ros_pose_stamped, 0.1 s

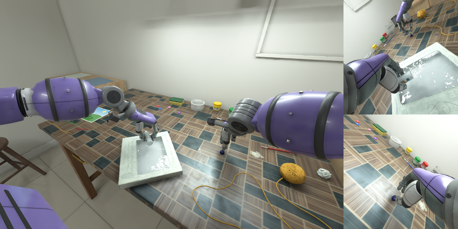R 659 71 786, 0 0 -100, 98 20 0, 18, tips 16 34 122, 23 68 124, 6 67 124, -10 40 64. L 533 353 794, 1 1 -100, -80 60 0, 17, tips 15 -30 125, 24 -61 125, 7 -61 125, -10 -43 56. Camera 210 46 1153, 75 44 -50, 51 -86 0
right_pose: {position: {x: 0.6586, y: 0.0710, z: 0.7856}, orientation: {x: -0.632, y: -0.775, z: -0.001, w: 0.002}}
right_gripper: {position: 0.0178}
right_thumb: {thumb_x: 0.0160, thumb_y: 0.0343, thumb_z: 0.1222}
right_index: {index_x: 0.0234, index_y: 0.0675, index_z: 0.1243}
right_middle: {middle_x: 0.0058, middle_y: 0.0666, middle_z: 0.1237}
right_ring: {ring_x: -0.0100, ring_y: 0.0403, ring_z: 0.0636}
left_pose: {position: {x: 0.5332, y: 0.3531, z: 0.7940}, orientation: {x: -0.444, y: 0.896, z: 0.004, w: 0.007}}
left_gripper: {position: 0.0167}
left_thumb: {thumb_x: 0.0152, thumb_y: -0.0296, thumb_z: 0.1247}
left_index: {index_x: 0.0241, index_y: -0.0615, index_z: 0.1251}
left_middle: {middle_x: 0.0070, middle_y: -0.0611, middle_z: 0.1246}
left_ring: {ring_x: -0.0099, ring_y: -0.0428, ring_z: 0.0557}

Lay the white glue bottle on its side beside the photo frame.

right_pose: {position: {x: 0.6586, y: 0.0711, z: 0.8281}, orientation: {x: -0.632, y: -0.775, z: 0.000, w: 0.002}}
right_gripper: {position: 0.0273}
right_thumb: {thumb_x: 0.0147, thumb_y: 0.0249, thumb_z: 0.1247}
right_index: {index_x: 0.0233, index_y: 0.0687, index_z: 0.1253}
right_middle: {middle_x: 0.0059, middle_y: 0.0685, middle_z: 0.1250}
right_ring: {ring_x: -0.0099, ring_y: 0.0402, ring_z: 0.0662}
left_pose: {position: {x: 0.5331, y: 0.3531, z: 0.7814}, orientation: {x: -0.445, y: 0.896, z: 0.003, w: 0.007}}
left_gripper: {position: 0.0019}
left_thumb: {thumb_x: 0.0181, thumb_y: -0.0596, thumb_z: 0.1127}
left_index: {index_x: 0.0221, index_y: -0.0499, index_z: 0.1212}
left_middle: {middle_x: 0.0055, middle_y: -0.0451, middle_z: 0.1167}
left_ring: {ring_x: -0.0099, ring_y: -0.0429, ring_z: 0.0556}
